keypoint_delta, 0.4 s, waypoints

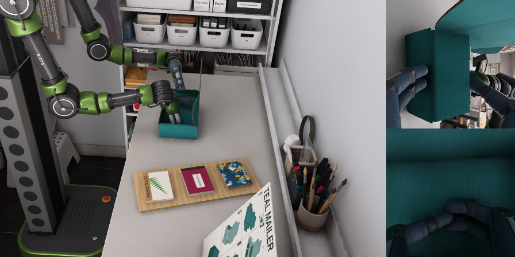R -14 921 1286, 31 94 10, 3 10 -99, 0, tips 0 -6 126, 12 4 130, -12 2 125. L -14 827 1415, 26 38 -88, -13 -90 -43, 63, tips 0 37 141, 12 -42 146, -12 -44 147. Base. Camera 923, 3 59 81, 100 -5 0

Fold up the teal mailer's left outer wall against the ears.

R498513500501499508501500499t500498501i500499500m500503505 L504511498500505503498491495t500496496i500504500m500506500 B500500500
